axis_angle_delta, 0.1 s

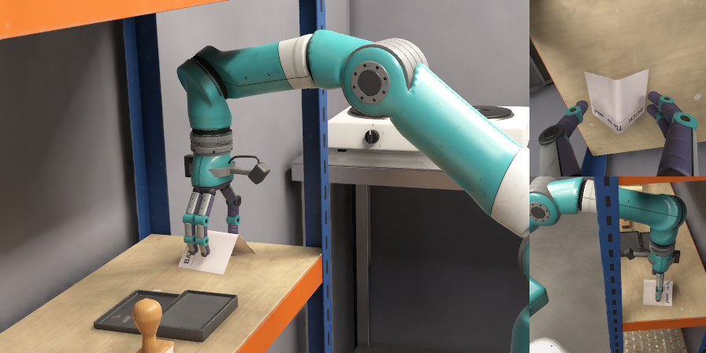R 333 -411 984, 1 0 -100, 80 59 1, 76, tips 0 -46 122, 10 45 123, -10 45 123. Camera 758 716 1380, -40 -88 -25, -91 42 -4

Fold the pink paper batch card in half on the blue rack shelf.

position: 0.1 0.0 -0.2; rotation: 0.00 -0.01 -1.00 0.5; gripper: 6.7; thumb: 0.0 0.5 0.0; index: 0.0 -0.5 0.0; middle: 0.0 -0.5 0.0
